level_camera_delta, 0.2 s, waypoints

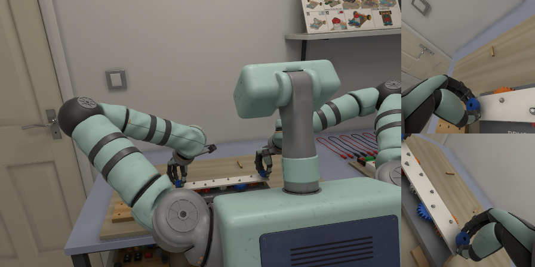R 187 457 802, 0 100 -1, -36 0 93, 18, tips 11 23 104, 20 55 105, 5 54 105. L -97 457 765, 0 100 -1, 69 -1 -73, 18, tips 13 -24 104, 20 -56 105, 5 -55 105. Base. Camera 1382, -2 36 93, 100 6 0

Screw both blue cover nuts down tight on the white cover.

R499499500500553499484t504516495i499494498m500495498 L499499500501553500485t501484495i499508498m500506498 B500500500
